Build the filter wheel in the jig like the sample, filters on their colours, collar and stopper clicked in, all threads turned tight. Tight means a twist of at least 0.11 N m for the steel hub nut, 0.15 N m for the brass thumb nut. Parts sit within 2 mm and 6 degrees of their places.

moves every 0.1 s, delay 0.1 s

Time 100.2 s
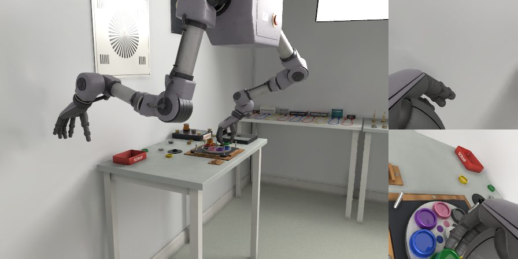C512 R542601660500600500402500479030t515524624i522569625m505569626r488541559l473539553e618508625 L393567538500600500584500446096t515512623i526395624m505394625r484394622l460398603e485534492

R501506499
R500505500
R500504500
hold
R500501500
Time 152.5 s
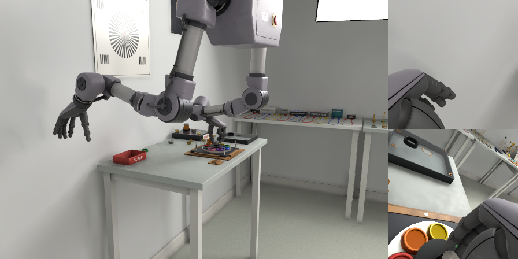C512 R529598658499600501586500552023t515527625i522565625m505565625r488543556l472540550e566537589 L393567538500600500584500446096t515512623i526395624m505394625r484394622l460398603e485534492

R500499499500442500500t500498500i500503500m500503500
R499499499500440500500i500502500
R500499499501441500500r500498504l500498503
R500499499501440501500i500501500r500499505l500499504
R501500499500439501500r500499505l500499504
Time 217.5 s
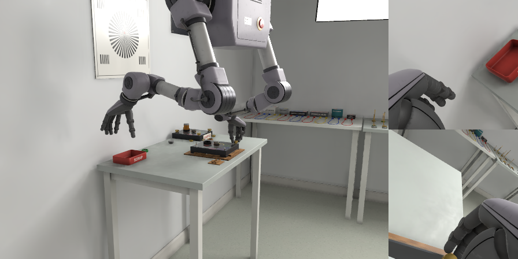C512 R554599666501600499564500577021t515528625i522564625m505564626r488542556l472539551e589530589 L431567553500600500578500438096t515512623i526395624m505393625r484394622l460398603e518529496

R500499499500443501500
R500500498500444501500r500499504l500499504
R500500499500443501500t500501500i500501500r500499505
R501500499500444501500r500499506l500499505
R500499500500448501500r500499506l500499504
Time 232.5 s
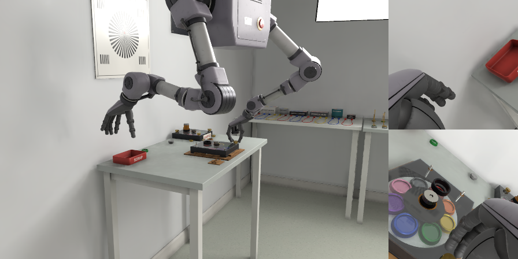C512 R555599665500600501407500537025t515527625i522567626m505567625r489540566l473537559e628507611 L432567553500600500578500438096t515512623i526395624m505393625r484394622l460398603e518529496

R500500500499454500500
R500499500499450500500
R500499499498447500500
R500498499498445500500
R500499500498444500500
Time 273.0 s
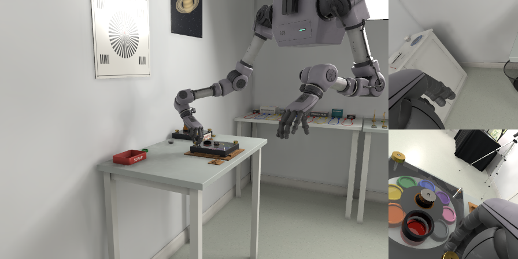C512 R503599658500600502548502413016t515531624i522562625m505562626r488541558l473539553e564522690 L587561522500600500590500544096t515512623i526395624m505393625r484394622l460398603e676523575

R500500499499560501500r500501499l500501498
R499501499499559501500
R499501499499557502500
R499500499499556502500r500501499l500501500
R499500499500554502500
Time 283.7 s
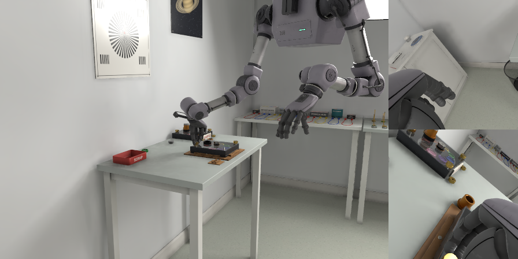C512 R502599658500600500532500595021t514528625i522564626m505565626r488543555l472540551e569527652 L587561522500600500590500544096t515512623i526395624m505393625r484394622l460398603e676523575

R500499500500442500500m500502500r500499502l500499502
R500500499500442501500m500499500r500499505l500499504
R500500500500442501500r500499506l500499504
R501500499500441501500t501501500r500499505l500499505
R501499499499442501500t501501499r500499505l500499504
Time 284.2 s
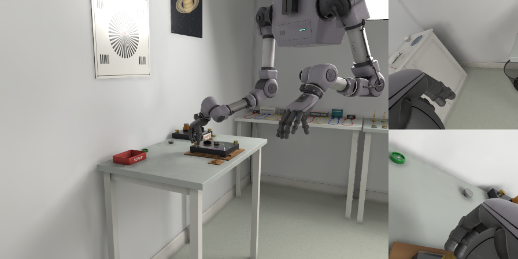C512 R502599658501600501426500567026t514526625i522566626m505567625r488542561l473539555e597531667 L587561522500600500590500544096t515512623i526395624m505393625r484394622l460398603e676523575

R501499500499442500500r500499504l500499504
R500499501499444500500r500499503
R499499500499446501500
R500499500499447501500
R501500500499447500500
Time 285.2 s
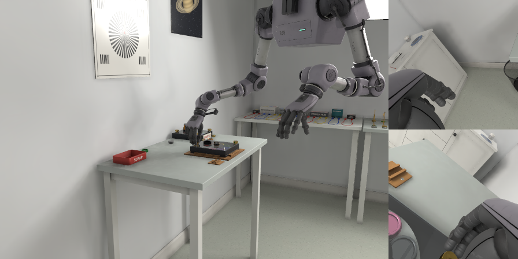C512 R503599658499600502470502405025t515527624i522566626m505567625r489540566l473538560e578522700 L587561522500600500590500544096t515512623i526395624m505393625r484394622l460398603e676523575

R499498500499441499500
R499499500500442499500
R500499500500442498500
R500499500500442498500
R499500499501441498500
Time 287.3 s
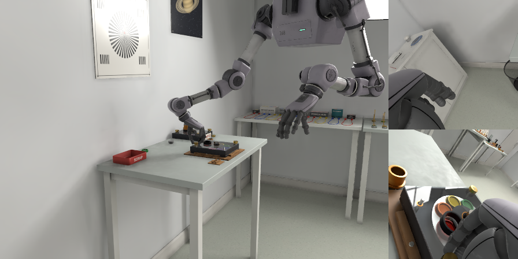C512 R502600658500600500599500513015t516531624i522561625m505561625r489540564l473538558e549519659 L587561522500600500590500544096t515512623i526395624m505393625r484394622l460398603e676523575

R500500500500536501500t502526490r500500497l500500498
R501500500500552501500r500500497l500500498
R500500499500558500500r500500497l500500498
R500500499499559500500
R500500499499559501500t504526490r500501498l500501498
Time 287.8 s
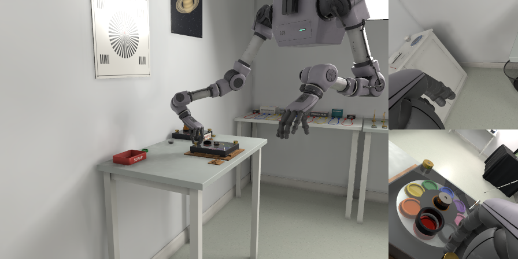C512 R503600658500600502580501440015t514531624i522560625m505562625r489540559l473538554e552521673 L587561522500600500590500544096t515512623i526395624m505393625r484394622l460398603e676523575

R499500499499559501500
R499500499499559501500
R499500499499560501500r500501499l500501498
R499500499499560502500
R498500499499558502500
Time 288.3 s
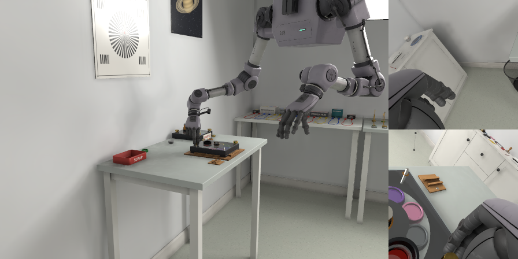C512 R503600658501600501486502401015t515531624i522560625m505562625r488542557l472539552e573522697 L587561522500600500590500544096t515512623i526395624m505393625r484394622l460398603e676523575

R498500500500557502500r500501499l500501499
R498500500500554502500
R498500500500553502500
R498500500501551501500
R498500500501552501500
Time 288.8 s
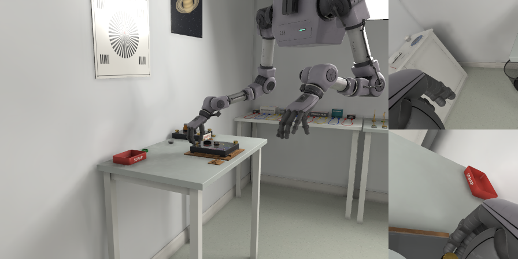C512 R502600657501600500406501467015t515531624i522560625m505561625r488543556l472540551e599527688 L587561521500600500590500544096t515512623i526395624m505393625r484394622l460398603e676523575

R498500501501552501500
R499500501501554501500
R499500501501558501500
R499500502501558500500
R499500502501560500500
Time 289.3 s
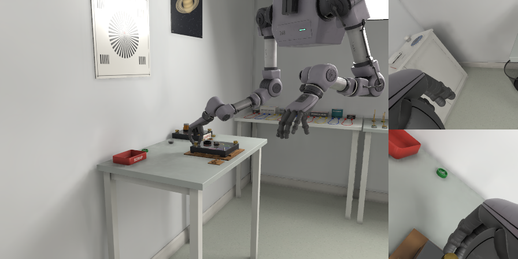C512 R502600657500600500415500553015t515531624i522560625m505561625r488543556l472540551e600530670 L587561522500600500590500544096t515512623i526395624m505393625r484394622l460398603e676523575

R499500502501560500500
R500499502501560500500
R501499502500560500500t506527490
R501500502500560499500
R502500501500560499500
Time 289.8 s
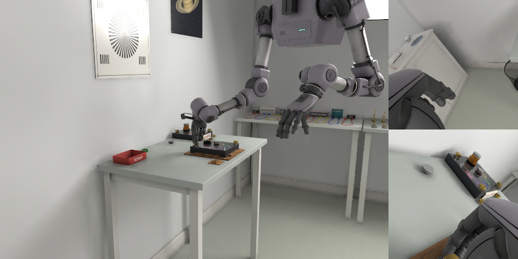C512 R501600658499600500507500600014t512531624i521558625m505563625r488543556l472540551e578529654 L586561522500600500590500544096t515512623i526395624m505393625r484394622l460398603e676523575

R503500501500560499500t509527490i499490496m500484493
R504499500500542499500
R504499499500520498500t505526490m500481492
R505501497t499516494i499494498m500481492
Rt498517493m500481491
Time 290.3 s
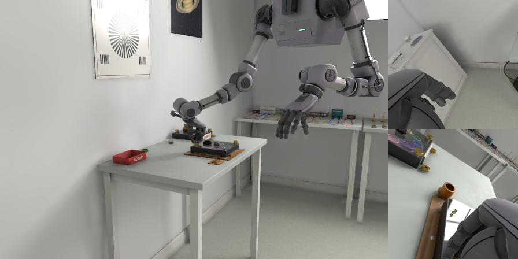C512 R501599659500600501571499571002t520540622i521551622m505562626r488543556l472540551e558523652 L586561522500600500590500544096t515512623i526395624m505393625r484394622l460398603e676523575

Rt498520491i499493497m500483492
Rt499516493i500495498m500488494
R504502496t500506498i500499499m500496498
Rt500499500i500501500m500501500
Ri500501500
Rt500499500i500501500
Ri500502500m500500499
Rt499498500i500504501m500502500
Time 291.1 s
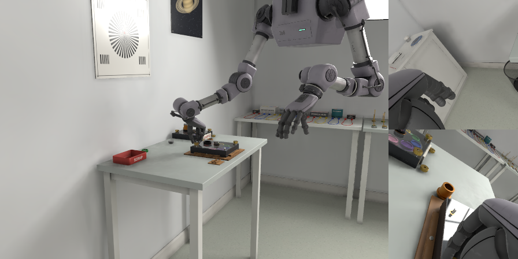C512 R501599659500600501571499570006t521537623i521551622m505563626r488543556l472540551e558523652 L586561522500600500590500544096t515512623i526395624m505393625r484394622l460398603e676523575

Rt497492501i501512502m500506499r500499503l500499502
Rt495486501i502520503m500507499r500498506l500499504
Rt495488501i502523503m500505499r500497507l500499505
Rt496492501i501511501m500502500r500499505l500499505
Rt498498500i500501500r500500504l500499504
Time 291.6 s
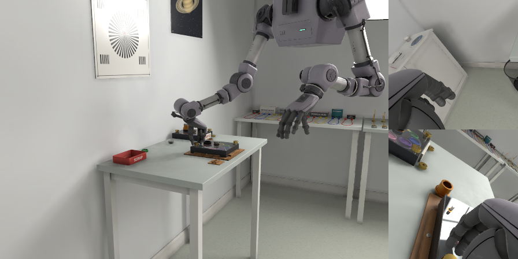C512 R502600658501600501571499571033t516524624i523573625m505571625r489540563l473539555e558523652 L587561522500600500590500544096t515512623i526395624m505393625r484394622l460398603e676523575

Rt500501500i500496500m500499500l500499503
R500500500500498501500t500502500r500500502l500499502
R499500500500495501500
R500499500500491500500
R500499500500485500500
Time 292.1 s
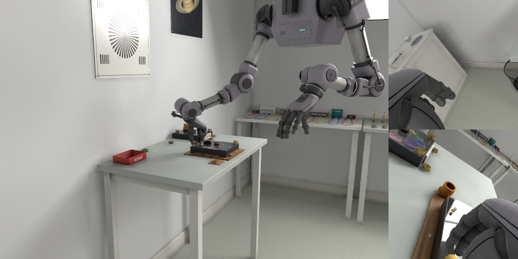C512 R502600658500600500567500574031t515524624i523570625m505570625r489540566l473537559e559523652 L587561522500600500590500544096t515512623i526395624m505393625r484394622l460398603e676523575

R500500500500468500500
R500500499500451500500
R501501499500443500500
R501502499501443500500
R501501500501464500500
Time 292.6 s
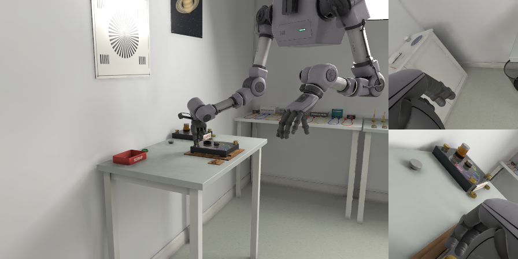C512 R502599658500600500499500600031t515524624i523570625m505570625r489540566l473537559e575528653 L587561522500600500590500544096t515512623i526395624m505393625r484394622l460398603e676523575

R500500499500487501500
hold
hold
R500500500500500500500t500501500i500499500m500498500
Rt500504500i500496500m500495500
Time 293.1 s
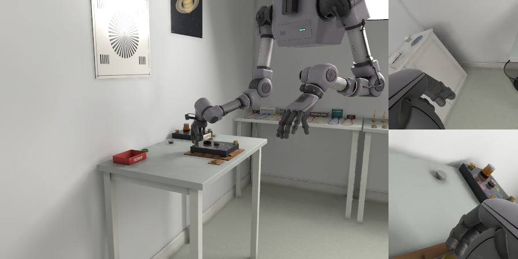C512 R502600658500600500478500597031t515524624i523570625m505570625r489540566l473537559e583530656 L587561522500600500590500544096t515512623i526395624m505393625r484394622l460398603e676523575

Rm500495500
Rt500504500i500496500m500495500
Rt500499500i500496500m500495500
Ri500496500m500495500
R500500501i500496500m500495500
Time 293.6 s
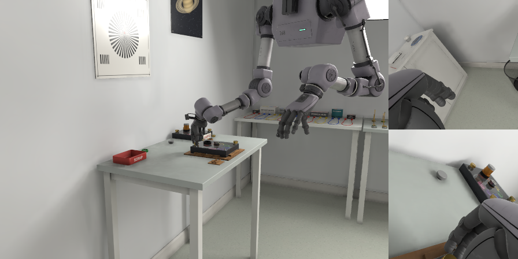C512 R502600658500600500478500597022t515526624i522564625m505562625r489540566l473537559e583530656 L587561522500600500590500544096t515512623i526395624m505393625r484394622l460398603e676523575

Ri500496500m500495500
Ri500496500m500500499
Ri500496500m500501499
Ri500496500
Rt500502500i500499500
Rt500510498i500497499m500496499r500500499l500500499
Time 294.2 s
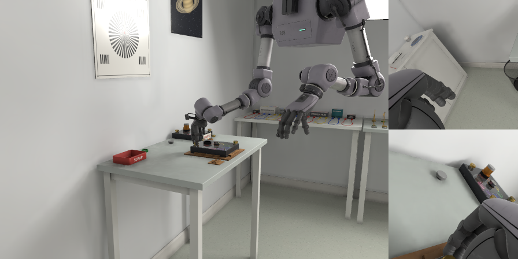C512 R502600658500600500478500597019t515525624i521558626m505560625r489540566l473537559e583530656 L587561522500600500590500544096t515512623i526395624m505393625r484394622l460398603e676523575

Rt501515497i500494498m500494498r500500497l500500497
R500500500500503500500t501515496i499493497m500493497
R500500500500518500500t501516495i499491496m500492496r500500497l500500497
R500500501500535500500t502519494i499490496m500491496r500500497l500500498
R500500501500545500500i499491497l500500498
R501500500500546500500t505522493m500489495r500500497l500501498
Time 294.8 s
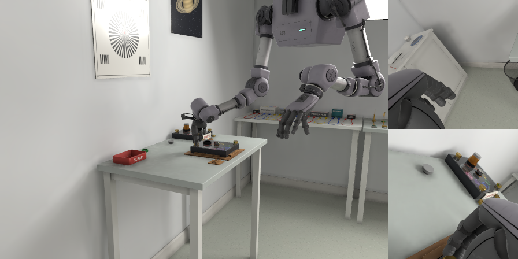C512 R501600658499600500511500599015t512528624i521556624m505560625r489540561l473537555e572528653 L587561522500600500590500544096t515512623i526395624m505393625r484394622l460398603e676523575

R502500500500547499500t508525492i499491497m500486494l500501498
R502500500500543499500t510527491i499490496m500484493r500501497l500501498
R503500499500528499500m500483492l500501498
Rt505526491i499492497m500480491r500501498
Rt499519493i499494498m500479490r500501498l500501499
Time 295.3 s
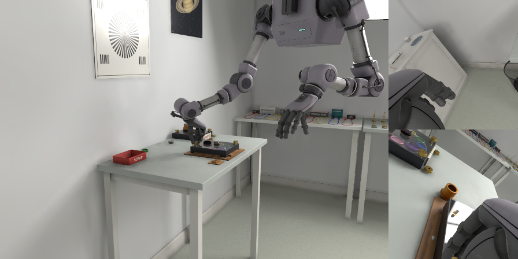C512 R501599659499600502569499572004t519536622i521550623m505561626r488541558l473539552e558523652 L586561522500600500590500544096t515512623i526395624m505393625r484394622l460398603e676523575

Rt497517493m500478489r500501499l500501499
Rt498514495m500483492
Rt499505498i500499499m500494497
Rt500500499i500501500m500501500r500499501l500499501
R503502495499500500500i500501500
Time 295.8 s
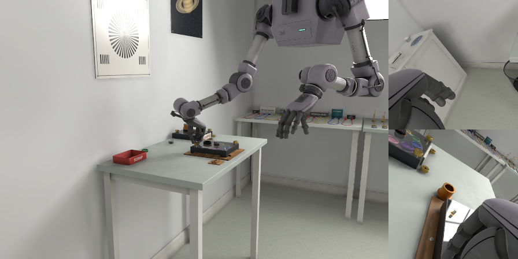C512 R501599659500600502571499571004t520536623i521549623m505560626r488542556l472540551e558523652 L586561522500600500590500544096t515512623i526395624m505393625r484394622l460398603e676523575

Rt499500500i500501500m500501499
Rt499499500i500502500
Rt499497500i500504500m500502499
Rt498491501i501512501m500507499r500500502l500499502
Rt496485502i502521502m500510499r500499505l500499505
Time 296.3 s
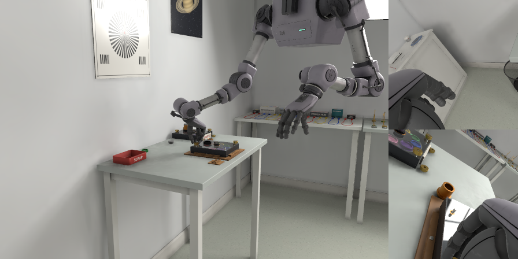C512 R501599659500600501571499570009t520534622i521552622m505564626r488541557l473539552e558523652 L586561522500600500590500544096t515512623i526395624m505393625r484394622l460398603e676523575

Rt496488502i502524503m500507500r500499506
Rt497495501i501513501m500502500r500499506l500500505
Rt498500500i500501500
R499498501t499502500i500496500r500500502
R500493500r500500501
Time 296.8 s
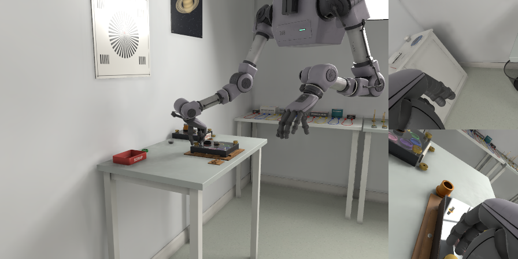C512 R502600658500600501571499571035t515522624i523573625m505571625r489540565l473538559e558523652 L587561522500600500590500544096t515512623i526395624m505393625r484394622l460398603e676523575

R500487500
R500486500
R500488501
R500492500
hold
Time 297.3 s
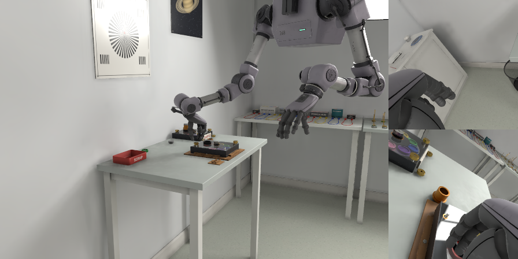C512 R502594658500600501571500571033t515523624i523571625m505571625r489540566l473538559e560524654 L587561522500600500590500544096t515512623i526395624m505393625r484394622l460398603e676523575

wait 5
R499500500
hold
hold
hold
hold
B495495500
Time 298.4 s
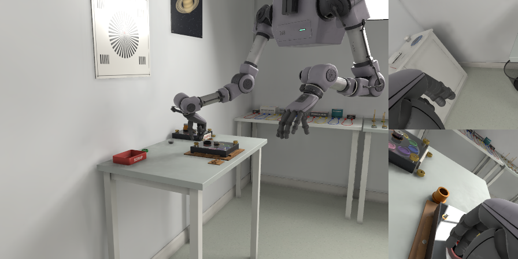C512 R502593658500600501571500571033t515523624i523571625m505571625r489540566l473538559e560524653 L587561522500600500590500544096t515512623i526395624m505393625r484394622l460398603e676523575

B487486501
B478476501
B470467502
B463459502
B459455503
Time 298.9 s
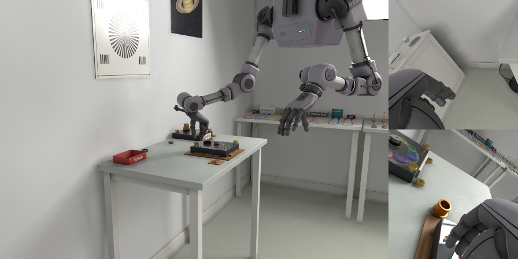C512 R507593675500600501570500571033t515523624i523571625m505571625r489540566l473538559e565524671 L592561539500600500590500544096t515512623i526395624m505393625r484394622l460398603e681523593

B458454503
R500500499499500500500 B457454503
B460457502
B466463502
B472469502
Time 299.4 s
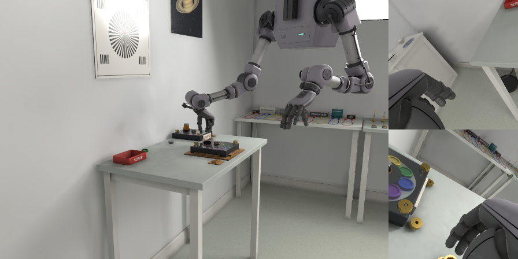C512 R515593705500600500570500572033t515523624i523571625m505571625r489540566l473538559e574524701 L602561569500600500589500545096t515512623i526395624m505393625r484394622l460398603e690523624

B480478502
B490489501
hold
hold
hold
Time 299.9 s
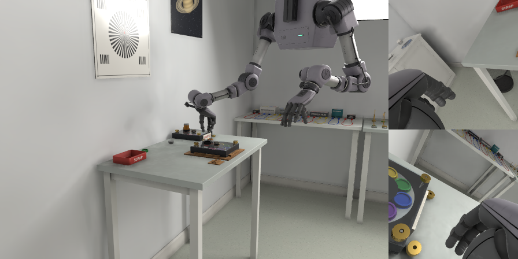C512 R517593712500600500569500572033t515523624i523571625m505571625r489540566l473538559e576524709 L605561577500600500589500545096t515512623i526395624m505393625r484394622l460398603e693523632

hold
hold
hold
R501495502500496500500m500499500
R501491504500489499500t500503499
R503494510499476498500t500509499i500497500m500496499r500501498l500500499
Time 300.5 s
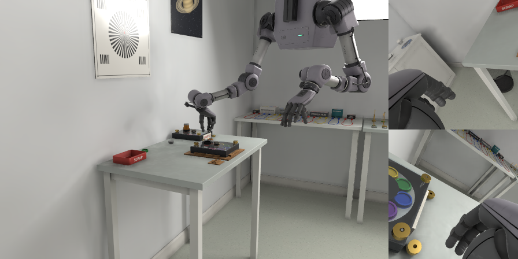C512 R517592712500600500568500574033t515523624i523571625m505571625r489540566l473538559e577524709 L604561577500600500589500545096t515512623i526395624m505393625r484394622l460398603e693523632

R505497515499462498500t500499500i500499500m500499500r500500501l500499501
R507500519499454498500m500501500r500500501
R506501519500450497500
R505502520501448497500
R506503520501449497500
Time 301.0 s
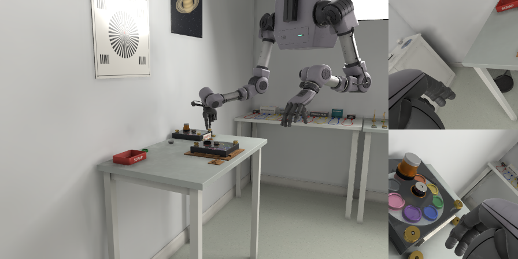C512 R520591720505600500506500600031t515524624i523570625m505570625r489540566l473537560e594530716 L605561577500600500589500545096t515512623i526395624m505393625r484394622l460398603e693523632

R507503521501448497500
R506503520502449498500
R506504519502449499500
R507504520502448499500
R507504520502449499500
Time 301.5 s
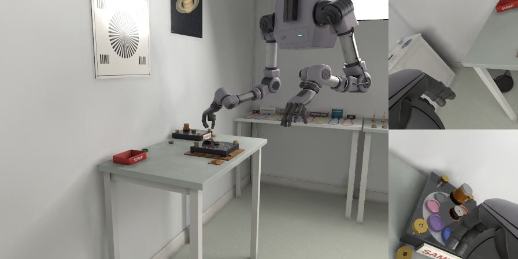C512 R523592730507599509422499563032t515523624i523570625m505571625r489540566l473537560e616529736 L604561577500600500589500545096t515512623i526395624m505393625r484394622l460398603e693523632

R507504520502449499500
R507505520502448499500
R507505520502450500500
R506504520501452501500
R506504519501457501500
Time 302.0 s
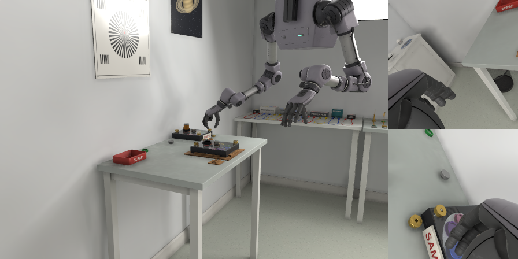C512 R527595742495598517406500467032t515523624i523570625m505571625r489540566l473537560e621513770 L605561577500600500589500545096t515512623i526395624m505393625r484394622l460398603e693523632

R505504517501460501500
R505505515501465501500
R504505514501469500500
R504505514501469500500
R504504514500469500500
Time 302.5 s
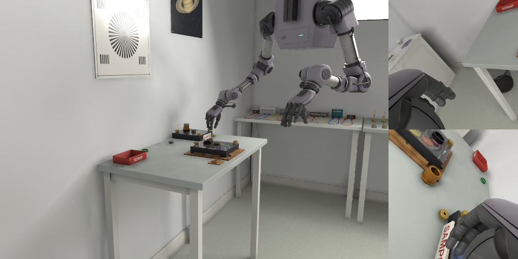C512 R529597750483598512447501415032t515523624i523570625m505571625r489540566l473537560e609499786 L605561577500600500589500545096t515512623i526395624m505393625r484394622l460398603e693523632

R504504513500469501500
R503504511500472501500
R502505508500478500500
R501504506499486499500
R500503503499494499500
